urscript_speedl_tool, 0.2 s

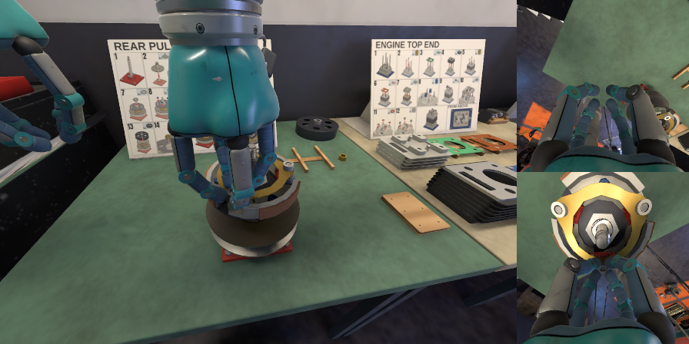R -27 129 136, 0 100 -1, 37 -1 -93, 13, tips 0 -13 123, 13 0 124, 0 14 123, -13 0 123. L -226 83 175, 1 100 0, -3 0 100, 18, tips 0 15 123, 15 0 123, 0 -16 124, -15 0 123. Base. Head -9 38. Camera 270, 0 62 79, 100 0 0

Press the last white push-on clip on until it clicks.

speedl(in_tool([-0.001, 0.001, -0.006, 0.00, 0.00, 0.00]), a=5) # right
rq_move(228) # right
set_thumb([0.000, 0.000, 0.000]) # right
set_index([0.000, 0.000, 0.000]) # right
set_middle([0.000, 0.000, 0.000]) # right
set_ring([0.000, 0.000, 0.000]) # right
speedl(in_tool([0.000, 0.000, 0.000, 0.00, 0.00, 0.00]), a=5) # left
rq_move(219) # left
set_thumb([0.000, 0.000, 0.000]) # left
set_index([0.000, 0.000, 0.000]) # left
set_middle([0.000, 0.000, 0.000]) # left
set_ring([0.000, 0.000, 0.000]) # left
set_base([0.000, 0.000, 0.00])
set_head([0.00, 0.00])
